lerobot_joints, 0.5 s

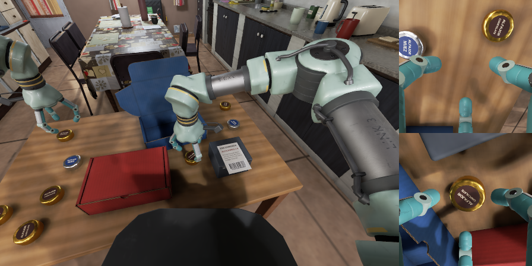R joints 104 6 -108 96 -110 88 97, 474 30 69, 10 -4 -99, -82 57 -10, 69, tips 0 -42 146, 37 21 147, -37 21 147. L joints 114 54 -124 66 -105 98 35, 554 504 124, 3 6 -100, 54 84 7, 65, tips 0 40 147, 35 -20 147, -35 -20 146. Torso joints 260. Base. Head 0 45. Camera 107 3 518, 70 0 -71, 0 -100 0
{"right_j1.pos": 103.9, "right_j2.pos": 6.2, "right_j3.pos": -108.1, "right_j4.pos": 96.2, "right_j5.pos": -109.6, "right_j6.pos": 88.1, "right_j7.pos": 96.6, "right_grip.pos": 48, "right_thumb_x.pos": 0.0, "right_thumb_y.pos": -42.5, "right_thumb_z.pos": 146.2, "right_index_x.pos": 36.8, "right_index_y.pos": 21.1, "right_index_z.pos": 146.6, "right_middle_x.pos": -36.8, "right_middle_y.pos": 21.1, "right_middle_z.pos": 146.6, "left_j1.pos": 114.1, "left_j2.pos": 53.5, "left_j3.pos": -123.7, "left_j4.pos": 66.4, "left_j5.pos": -105.5, "left_j6.pos": 98.2, "left_j7.pos": 35.3, "left_grip.pos": 46, "left_thumb_x.pos": 0.0, "left_thumb_y.pos": 40.2, "left_thumb_z.pos": 146.5, "left_index_x.pos": 35.3, "left_index_y.pos": -20.2, "left_index_z.pos": 146.6, "left_middle_x.pos": -35.1, "left_middle_y.pos": -20.0, "left_middle_z.pos": 146.2, "t1.pos": 260.1, "forward.pos": 0.0, "left.pos": 0.0, "turn_left.pos": 0.0, "pan.pos": 0.0, "tilt.pos": 45.0}

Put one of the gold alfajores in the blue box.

{"right_j1.pos": 103.9, "right_j2.pos": 6.2, "right_j3.pos": -108.1, "right_j4.pos": 96.3, "right_j5.pos": -109.6, "right_j6.pos": 88.1, "right_j7.pos": 96.7, "right_grip.pos": 49, "right_thumb_x.pos": 0.0, "right_thumb_y.pos": -42.7, "right_thumb_z.pos": 146.3, "right_index_x.pos": 37.2, "right_index_y.pos": 21.2, "right_index_z.pos": 146.7, "right_middle_x.pos": -37.2, "right_middle_y.pos": 21.2, "right_middle_z.pos": 146.6, "left_j1.pos": 101.0, "left_j2.pos": 47.3, "left_j3.pos": -121.4, "left_j4.pos": 39.1, "left_j5.pos": -99.2, "left_j6.pos": 92.0, "left_j7.pos": 5.8, "left_grip.pos": 49, "left_thumb_x.pos": 0.0, "left_thumb_y.pos": 42.3, "left_thumb_z.pos": 146.5, "left_index_x.pos": 37.1, "left_index_y.pos": -21.5, "left_index_z.pos": 146.6, "left_middle_x.pos": -36.4, "left_middle_y.pos": -20.9, "left_middle_z.pos": 146.2, "t1.pos": 260.1, "forward.pos": 0.0, "left.pos": 0.0, "turn_left.pos": 0.0, "pan.pos": 0.0, "tilt.pos": 45.0}
